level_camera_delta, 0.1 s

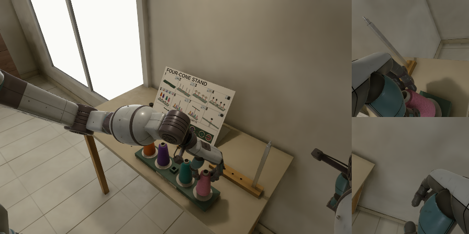R 457 547 344, 0 100 -1, 79 1 61, 20, tips 24 30 133, 25 87 135, 9 54 93. L 117 661 504, -1 100 -1, -99 -1 -11, 32, tips 21 -30 153, 34 -82 154, 9 -81 154. Base. Camera 789, 1 61 79, 100 -1 0

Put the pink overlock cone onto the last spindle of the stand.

R500500500500500500501t500499500i500500500m500500499 L500511500500500500486t501484497i499508498m500508497 B500500500
